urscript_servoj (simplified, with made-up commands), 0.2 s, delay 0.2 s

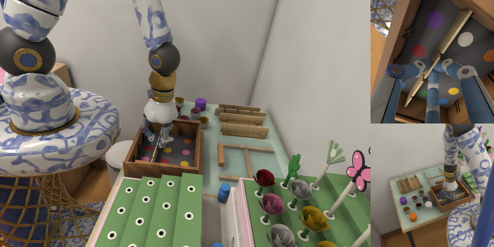R joints -40 26 -33 138 35 26 -23, 348 52 837, -4 0 -100, 100 0 -4, 4, tips 0 -11 147, 7 6 146, -7 6 146. Torso joints 523. Base. Camera 441 -452 1247, -3 83 -55, 99 9 8
servoj([-0.6997, 0.4543, -0.5812, 2.4165, 0.6109, 0.4520, -0.4010])
rq_move(248)
set_thumb([0.000, -0.011, 0.147])
set_index([0.007, 0.006, 0.146])
set_middle([-0.007, 0.006, 0.146])
set_torso([0.523])
set_base([0.000, 0.000, 0.0000])

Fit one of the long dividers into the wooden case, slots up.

servoj([-0.6989, 0.4552, -0.5803, 2.4164, 0.6118, 0.4512, -0.4018])
rq_move(229)
set_thumb([0.000, -0.016, 0.147])
set_index([0.012, 0.007, 0.146])
set_middle([-0.012, 0.007, 0.146])
set_base([0.000, 0.000, 0.0001])
